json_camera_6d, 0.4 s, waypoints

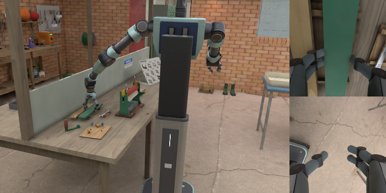R 618 -225 2312, 21 90 38, 92 -32 24, 42, tips 0 -30 145, 12 29 146, -12 28 146. L -430 104 2117, -3 95 31, 97 10 -24, 49, tips 0 33 145, 12 -33 146, -12 -34 146. Base. Camera 800, 3 -95 -31
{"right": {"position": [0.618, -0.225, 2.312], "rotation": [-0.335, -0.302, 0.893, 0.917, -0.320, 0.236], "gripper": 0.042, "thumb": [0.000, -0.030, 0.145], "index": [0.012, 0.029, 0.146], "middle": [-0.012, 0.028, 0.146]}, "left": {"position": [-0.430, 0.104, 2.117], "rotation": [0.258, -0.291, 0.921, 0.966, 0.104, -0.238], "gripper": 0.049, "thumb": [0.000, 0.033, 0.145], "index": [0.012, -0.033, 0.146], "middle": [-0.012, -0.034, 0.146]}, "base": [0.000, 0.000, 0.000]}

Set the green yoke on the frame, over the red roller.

{"right": {"position": [0.620, -0.225, 2.310], "rotation": [-0.335, -0.302, 0.893, 0.918, -0.320, 0.236], "gripper": 0.042, "thumb": [0.000, -0.030, 0.145], "index": [0.012, 0.029, 0.146], "middle": [-0.012, 0.029, 0.146]}, "left": {"position": [-0.414, 0.046, 2.128], "rotation": [0.259, -0.292, 0.921, 0.966, 0.104, -0.239], "gripper": 0.035, "thumb": [0.000, 0.001, 0.133], "index": [0.012, -0.008, 0.139], "middle": [-0.012, -0.008, 0.139]}, "base": [0.000, 0.000, 0.000]}
